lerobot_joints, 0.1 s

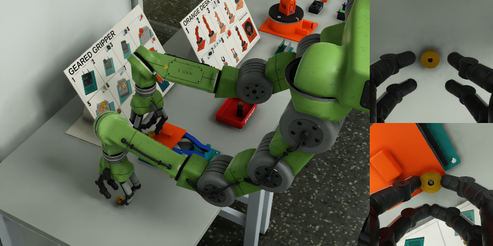R joints -20 41 6 55 134 129 96, 612 -7 936, 0 0 -100, 53 85 0, 19, tips 18 -17 147, 18 17 146, -18 4 142, -18 -7 142. L joints 3 22 12 73 130 135 126, 571 220 895, 0 0 -100, -100 2 0, 34, tips 18 25 146, 18 -25 146, -18 -25 147, -18 25 146. Torso joints 788. Base. Camera -108 1068 2130, 36 -65 -67, -88 -48 0
{"right_j1.pos": -19.7, "right_j2.pos": 40.8, "right_j3.pos": 6.3, "right_j4.pos": 55.4, "right_j5.pos": 134.0, "right_j6.pos": 128.6, "right_j7.pos": 95.8, "right_grip.pos": 15, "right_thumb_x.pos": 17.7, "right_thumb_y.pos": -17.4, "right_thumb_z.pos": 146.8, "right_index_x.pos": 18.4, "right_index_y.pos": 17.4, "right_index_z.pos": 145.9, "right_middle_x.pos": -18.4, "right_middle_y.pos": 4.1, "right_middle_z.pos": 141.9, "right_ring_x.pos": -18.4, "right_ring_y.pos": -6.8, "right_ring_z.pos": 142.5, "left_j1.pos": 2.7, "left_j2.pos": 21.8, "left_j3.pos": 11.6, "left_j4.pos": 72.8, "left_j5.pos": 130.2, "left_j6.pos": 134.5, "left_j7.pos": 126.3, "left_grip.pos": 27, "left_thumb_x.pos": 18.4, "left_thumb_y.pos": 24.9, "left_thumb_z.pos": 146.1, "left_index_x.pos": 18.4, "left_index_y.pos": -25.2, "left_index_z.pos": 146.1, "left_middle_x.pos": -18.4, "left_middle_y.pos": -24.9, "left_middle_z.pos": 146.5, "left_ring_x.pos": -18.4, "left_ring_y.pos": 25.2, "left_ring_z.pos": 146.4, "t1.pos": 788.0, "forward.pos": 0.0, "left.pos": 0.0, "turn_left.pos": 0.0}

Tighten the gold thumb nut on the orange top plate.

{"right_j1.pos": -19.4, "right_j2.pos": 39.5, "right_j3.pos": 6.0, "right_j4.pos": 58.1, "right_j5.pos": 133.1, "right_j6.pos": 130.1, "right_j7.pos": 113.1, "right_grip.pos": 3, "right_thumb_x.pos": 18.5, "right_thumb_y.pos": 1.5, "right_thumb_z.pos": 138.9, "right_index_x.pos": 18.4, "right_index_y.pos": -7.6, "right_index_z.pos": 134.6, "right_middle_x.pos": -18.4, "right_middle_y.pos": -8.1, "right_middle_z.pos": 135.6, "right_ring_x.pos": -18.4, "right_ring_y.pos": 6.1, "right_ring_z.pos": 136.0, "left_j1.pos": 2.7, "left_j2.pos": 21.9, "left_j3.pos": 11.5, "left_j4.pos": 72.8, "left_j5.pos": 130.2, "left_j6.pos": 134.5, "left_j7.pos": 126.4, "left_grip.pos": 27, "left_thumb_x.pos": 18.4, "left_thumb_y.pos": 24.4, "left_thumb_z.pos": 146.1, "left_index_x.pos": 18.4, "left_index_y.pos": -24.8, "left_index_z.pos": 146.1, "left_middle_x.pos": -18.4, "left_middle_y.pos": -24.5, "left_middle_z.pos": 146.4, "left_ring_x.pos": -18.4, "left_ring_y.pos": 24.7, "left_ring_z.pos": 146.3, "t1.pos": 788.0, "forward.pos": 0.0, "left.pos": 0.0, "turn_left.pos": 0.0}
